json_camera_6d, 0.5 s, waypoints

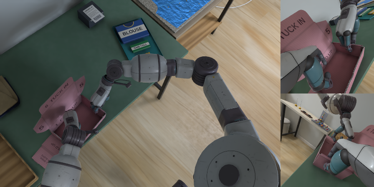R -224 78 1530, -22 51 83, -58 62 -53, 0, tips 22 48 151, 24 75 154, 9 56 79. L -336 160 1454, -14 37 92, 38 87 -30, 17, tips 24 -32 133, 26 -85 135, 9 -54 93. Base. Camera 1509, 11 -39 -91
{"right": {"position": [-0.224, 0.078, 1.530], "rotation": [0.788, 0.594, -0.159, -0.576, 0.623, -0.529], "gripper": 0.000, "thumb": [0.022, 0.048, 0.151], "index": [0.024, 0.075, 0.154], "middle": [0.009, 0.056, 0.079]}, "left": {"position": [-0.336, 0.160, 1.454], "rotation": [0.914, -0.310, 0.263, 0.383, 0.874, -0.300], "gripper": 0.017, "thumb": [0.024, -0.032, 0.133], "index": [0.026, -0.085, 0.135], "middle": [0.009, -0.054, 0.093]}, "base": [0.000, 0.000, 0.000]}

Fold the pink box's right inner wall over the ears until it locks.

{"right": {"position": [-0.224, 0.079, 1.531], "rotation": [0.789, 0.594, -0.160, -0.576, 0.623, -0.529], "gripper": 0.000, "thumb": [0.026, 0.072, 0.141], "index": [0.028, 0.049, 0.144], "middle": [0.009, 0.056, 0.079]}, "left": {"position": [-0.301, 0.136, 1.486], "rotation": [0.583, -0.797, -0.158, 0.778, 0.604, -0.173], "gripper": 0.017, "thumb": [0.024, -0.031, 0.133], "index": [0.026, -0.085, 0.135], "middle": [0.009, -0.054, 0.092]}, "base": [0.000, 0.000, 0.000]}
